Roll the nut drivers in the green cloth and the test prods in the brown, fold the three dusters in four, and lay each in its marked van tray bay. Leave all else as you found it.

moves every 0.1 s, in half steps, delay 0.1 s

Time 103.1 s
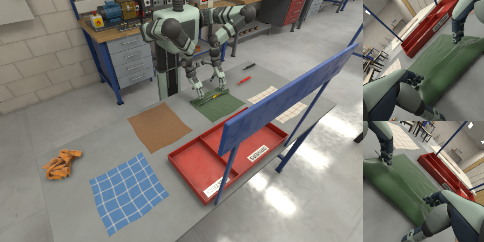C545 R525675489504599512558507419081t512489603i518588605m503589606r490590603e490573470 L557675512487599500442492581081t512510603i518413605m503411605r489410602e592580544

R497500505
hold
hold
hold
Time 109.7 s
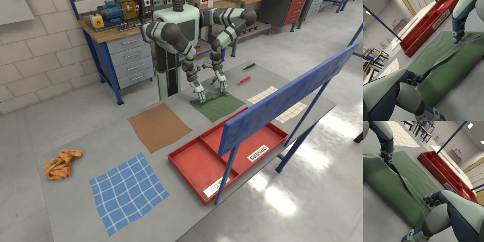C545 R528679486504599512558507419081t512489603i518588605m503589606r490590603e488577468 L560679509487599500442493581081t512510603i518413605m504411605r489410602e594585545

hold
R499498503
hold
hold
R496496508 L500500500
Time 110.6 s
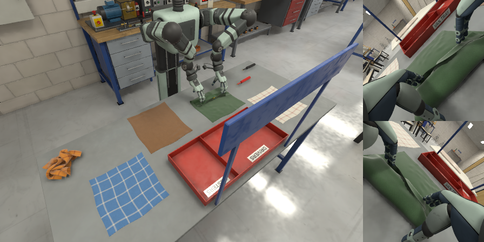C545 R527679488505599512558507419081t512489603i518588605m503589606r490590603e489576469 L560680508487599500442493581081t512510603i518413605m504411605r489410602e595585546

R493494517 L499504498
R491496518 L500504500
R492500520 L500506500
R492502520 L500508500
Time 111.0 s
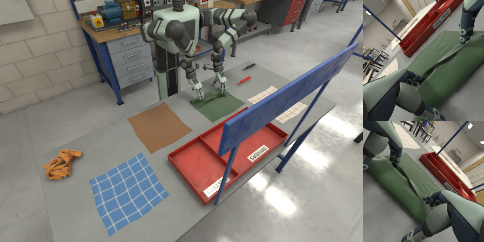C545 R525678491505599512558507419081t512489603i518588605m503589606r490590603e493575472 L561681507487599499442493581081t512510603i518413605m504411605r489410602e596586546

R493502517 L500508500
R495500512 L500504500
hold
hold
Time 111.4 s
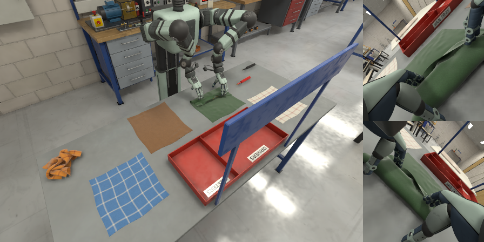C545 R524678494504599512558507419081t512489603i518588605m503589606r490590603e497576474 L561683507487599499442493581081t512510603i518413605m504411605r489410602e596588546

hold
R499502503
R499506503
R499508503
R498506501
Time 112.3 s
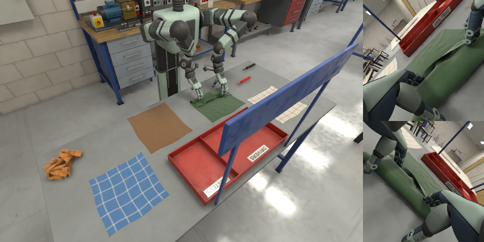C545 R524679494504599512558507419081t512489603i518588605m504590605r490590603e498576475 L561683507487599499442493581081t512510603i518413605m504411605r489410602e596588546

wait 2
R501500497
R504500494
R504500492
R504500492
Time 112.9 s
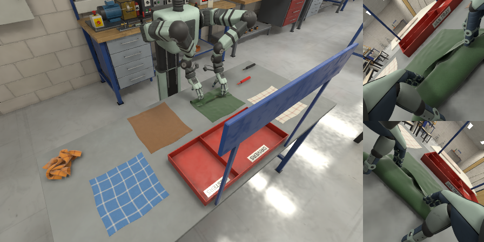C545 R525679493504599512558507419081t512489603i518588605m503589605r490590603e497577474 L561683507487599499442493581081t512510603i518413605m504411605r489410602e596588546

R504500494
R504502494
R506504492
R506504492
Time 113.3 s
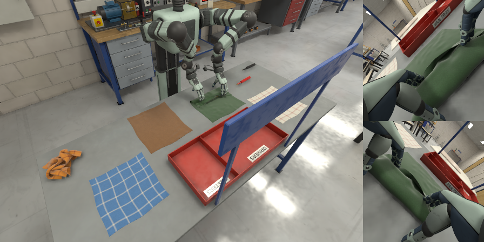C545 R526680491504599512558507419081t512489603i518588605m503589606r490590603e495577472 L561683507487599499442493581081t512510603i518413605m504411605r489410602e596588546

R504502492
R502502493
R503502495
R504502494
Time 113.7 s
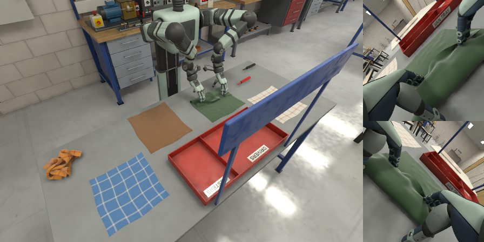C545 R528681489504599512558507419081t512489603i518588605m503589606r490590603e493577471 L561683507487599499442493581081t512510603i518413605m504411605r489410602e596588546

R504502492498500501500
R502504493
R502504493
R503504491
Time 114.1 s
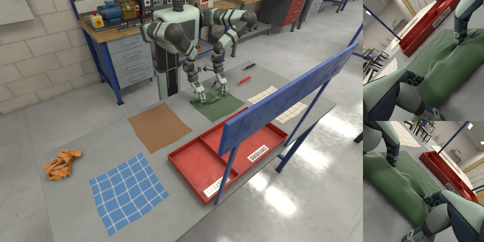C545 R529681487504599511558507419081t512489603i518588605m503589606r490590603e492578470 L561683507487599499442493581081t512510603i518413605m504411605r489410602e596588546

R503504491
R504504492
R501502496
hold
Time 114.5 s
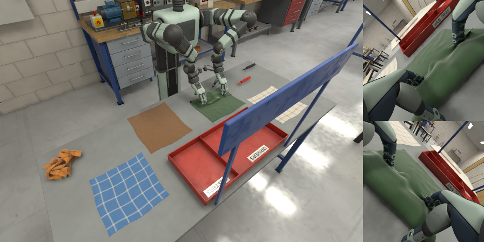C545 R530683485504599511558507419081t512489603i518588605m503589606r490590603e490579469 L561683507487599499442493581081t512510603i518413605m504411605r489410602e596588546

hold
hold
R501502502497500497500 L499502503497500497500
R501504504494500494500 L497504503494500496500
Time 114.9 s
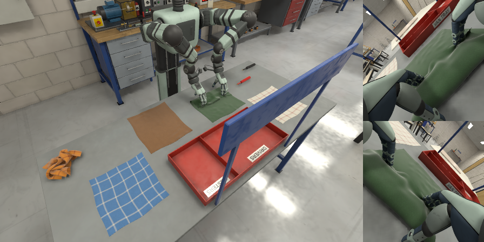C545 R530683485505599510558505419081t512489603i518588605m503589606r490590603e491579469 L561683507488599498442494581081t512510603i518413605m504411605r489410602e596588546

R501504504494500494500 L497504503492500494500
R501504504494500494500 L497504503494500494500
L496502501497500497500
hold
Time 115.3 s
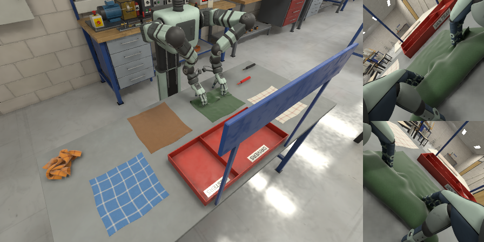C545 R531684485509599507558500419081t512489603i518588605m503589606r490590603e493581470 L561684507491599495442499581081t512510603i518413605m504411605r489410602e594589544

hold
R499500503i499502499
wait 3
Rt500506501i500499500m500499500r500498500 Lt500495501i500501500m500501499r500501500
Rt500509502i500495501m500495500r500495500 Lt500491502i500505501m500504500r500505500
Rt500509501i500496500 Lt500492501i500504500m500505500
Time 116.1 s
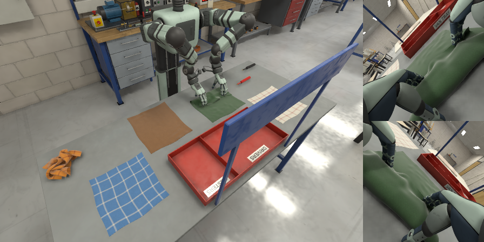C545 R531684485509599506558500419081t512491603i517587605m503589606r490590603e493582470 L561684507491599494442500581081t512509604i518413605m504411605r489410602e594590543

Rt500506500i501499499m500496499r500496499 Lt500494500i500501499m500506500r500504500
Rt500504500i501502499m500496500r500496500 Li500498499m500505500r500504500
Rt500504500m500495500r500496500 Lt500496500m500505500r500504500
Rt500505500i500506498m500494500r500495500 Lt500495500i500494498m500505500r500504500
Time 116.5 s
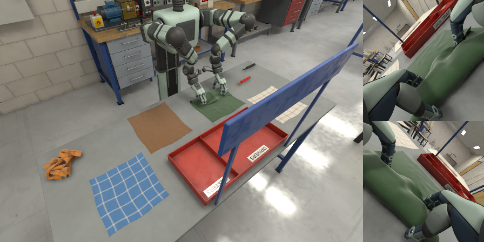C545 R531684485509599506558500419069t513500605i518579607m504584605r490584602e493582470 L561684507491599494442500581069t512500604i517420607m504418605r489416602e594590543

Ri500508498m500495500r500496500 Lt500495500i500493498m500505500r500504500
Rt500505500m500495500r500496500 Lt500495500m500505500r500504500
Rt500505500m500495500r500495500 Lt500495500m500505500r500504500
Rm500495500 Lt500495500m500505500r500504500
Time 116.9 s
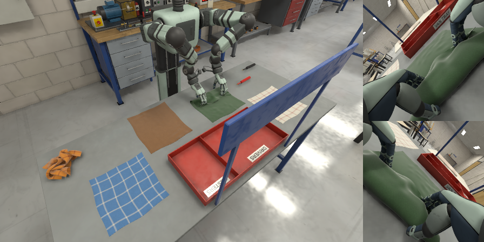C545 R531684485509599506558500419064t513505605i518585606m504577605r490579602e493582470 L561684507491599494442500581063t512495604i517416606m504423605r490421602e594590543

Rt500504500m500495500r500495500 Lr500504500
Rt500504500m500495500r500495500 Lm500505500r500504500
Rm500495500r500495500 Lt499500500r500504500
Rt500504500m500495500r500495500 Lr500505500
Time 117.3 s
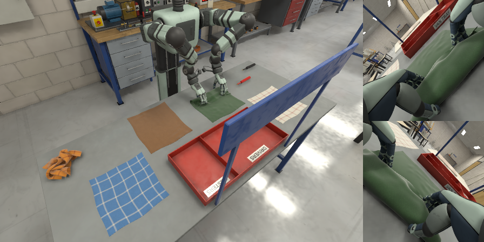C545 R530684485509599506558500419058t513509605i518587605m504571605r490573602e493582470 L561684507491599494442500581063t513495604i517415606m503424605r490425602e594590543

Rm500495500r500495500 Lt500499500m500505500
Rt500503500m500495500r499495500 Lt500499500m500505500r500505500
Rt500503500m500495500r499495500 Lt500499500m500505500r500505500
Rt500503500m500495500r500495500
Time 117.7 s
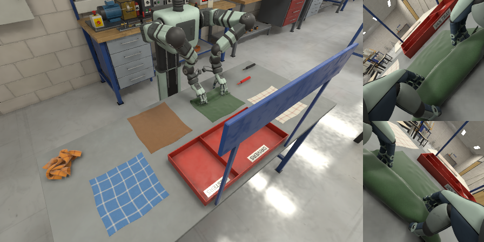C545 R531684485509599506558500419052t512512605i518587605m504566605r490567602e493582470 L561684507491599494442500581065t513498604i517415606m503426605r489428602e594590543

Rm500495500r500495500 Lm500505499r500505500
Rm500495500r500495500 Lr500505500
Rm500494500r500495500 Lm500505499
Rt500499500m500494500r500494500 Lt499497500m500505500r500505500
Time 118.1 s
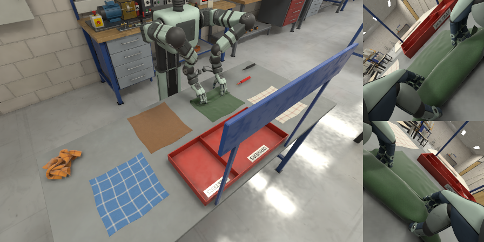C545 R531684485509599506558500419051t512511605i518587605m504562606r489563603e493582470 L561684507491599494442500581066t513500604i517415606m503429605r489431603e594589543

Rm500493499r500494499
Rt500499500m500493499r500493499 Lm500505500r500505500
Rt500499500m500493499r500494499 Lt499497501r501506499
Rt500499500m500493499r500494500 Lm500505500
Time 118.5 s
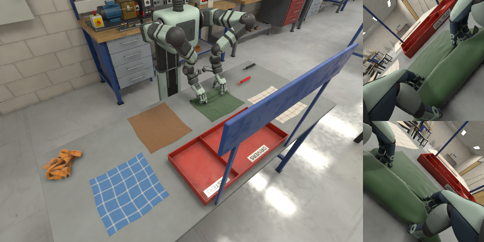C545 R531684485509599506558500419053t512507605i518587605m503558606r489559602e493582470 L561684507491599494442500581066t513501604i517415605m503430605r489432603e594589543

Rt500499500m500493499r500495500 Lt500493501i501500500m500501500r501494499
Rm500493499r500494500 Lt500487501i500503501m500501500
Rm500494500r500494500 Lt501482500i500506501m500502499
Rt501500500m500494500r501494500
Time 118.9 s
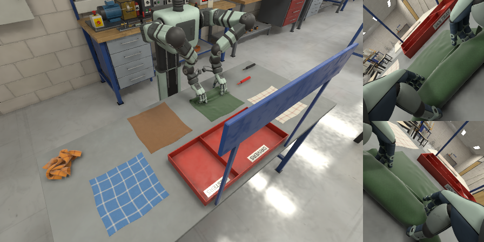C545 R530684485509599506558500419053t512503605i518587605m503551606r489552603e493582470 L561684507491599494442500581060t513496605i518417606m503431606r490428602e594589543

Rm500494499r501494500 Lt500489499i500504501m500505499r500502500
Rm500492499r500493499 Lt501490499i500503500m500508499
Rt500501500m500492499r500493499 Lt501490499i500504500
Rm500492499r500493499 Lr500502500
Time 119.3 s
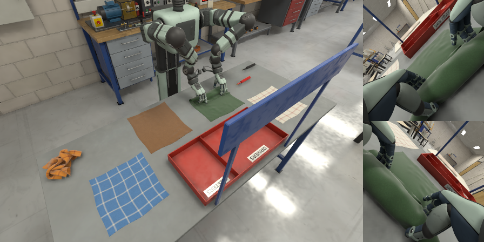C545 R531684485509599506558500419054t513501604i518587605m503547606r489547603e493582470 L561684507491599494442500582052t512490605i517422607m503430606r490429602e594590543

Rt499504500i500499500m501497498r500502500 Lt501490499m500510499
Rt499510501i500496501m501496497r501515499 Lt502489499i500501500
Rt500516501i500493502m501495497 Lr500502500
Rt500517500i500493502m500493497
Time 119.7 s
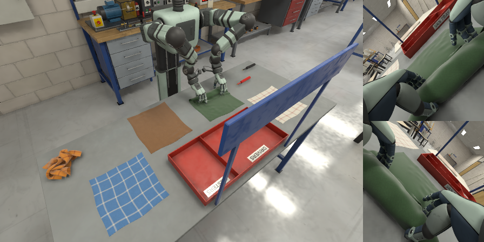C545 R530684485509599506558500419053t513500604i518585605m503546607r489548603e493582470 L561684507491599494442500582050t512490605i517425607m503430606r490429602e594590544

Rr500504500
hold
R498500501
Rt501514499i500499500m501489495r500499500 Lt501489499i500501500m501510498
